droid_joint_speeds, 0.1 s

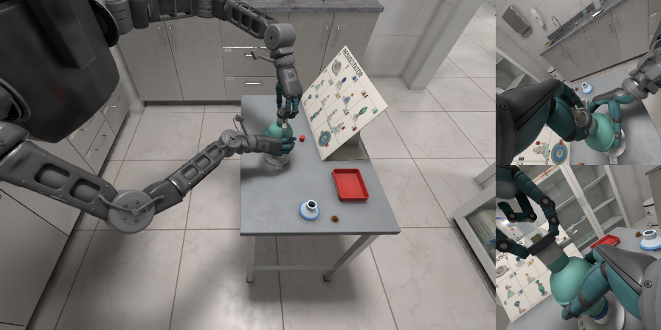R joints 40 3 -74 74 -25 -36 147, 580 210 117, 31 86 -40, 94 -34 0, 87, tips 15 -6 124, 21 98 127, 4 93 126, -12 92 122. L joints 80 57 -85 96 97 -52 -20, 579 212 231, -1 0 -100, -57 82 0, 37, tips 15 -19 124, 24 -71 125, 6 -72 125, -10 -43 56. Torso joints 364. Base. Camera 587 -448 748, -12 61 -78, 98 20 0

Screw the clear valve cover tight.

[0.00, 0.00, 0.00, -0.01, -0.01, 0.01, 0.01, 0.25, 0.000, 0.000, 0.000, 0.000, 0.000, 0.000, 0.000, 0.000, 0.000, 0.000, 0.000, 0.000, -0.40, -0.53, 0.66, -0.91, 0.70, -1.24, -2.22, 0.76, 0.000, 0.000, 0.000, 0.000, 0.000, 0.000, 0.000, 0.000, 0.000, 0.000, 0.000, 0.000, 0.003, 0.000, 0.000, 0.00]
